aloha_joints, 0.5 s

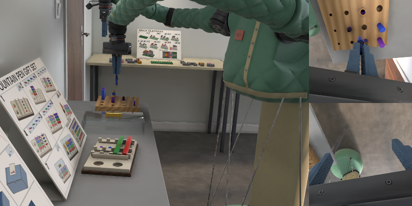R joints 127 93 -114 116 -86 103 -137, 552 -634 304, 0 0 -100, -34 -94 0, 110. L joints 103 1 -106 99 101 -73 144, 609 -266 175, -1 1 -100, 76 -65 -1, 5. Torso joints 645. Camera 1089 1123 422, -42 -87 -25, -91 42 5
[1.803, 0.025, -1.848, 1.730, 1.767, -1.275, 2.510, 0.05, 2.223, 1.630, -1.983, 2.021, -1.506, 1.795, -2.388, 1.00, 0.645]

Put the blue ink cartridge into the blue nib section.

[1.782, -0.044, -1.841, 1.662, 1.761, -1.276, 2.515, 0.00, 2.224, 1.628, -1.982, 2.023, -1.505, 1.796, -2.384, 1.00, 0.645]
